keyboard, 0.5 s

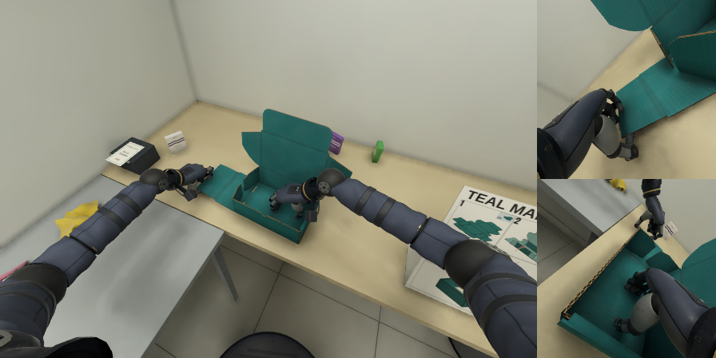R 58 627 399, 0 100 1, -91 -1 41, 58, tips 12 10 123, 20 82 125, 4 82 125, -13 83 121, -27 85 109. L -232 632 520, 9 97 21, -49 23 -84, 29, tips 16 -16 107, 16 -77 108, 6 -43 75, -10 -40 66, -22 -39 60. Base. Head 6 49. Camera 644, 0 75 66, 100 0 0

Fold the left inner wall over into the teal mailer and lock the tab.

R> x2 L> d5 r26 i9 l1 x2 thumb 0 -1 -1
